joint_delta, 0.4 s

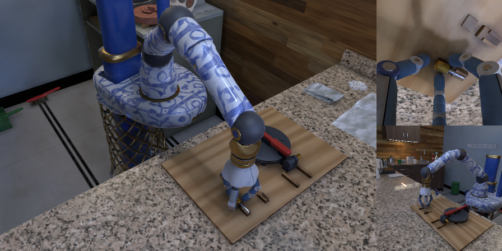R joints 31 46 16 74 -13 61 -3, 587 -206 874, 1 0 -100, 99 -17 1, 32, tips 0 -24 147, 21 12 147, -20 12 147. Torso joints 482. Base. Camera 842 -675 1583, -51 55 -66, 73 68 1

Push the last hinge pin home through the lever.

R498509497503498488501496t500503500i497498500m503498500 B500500500
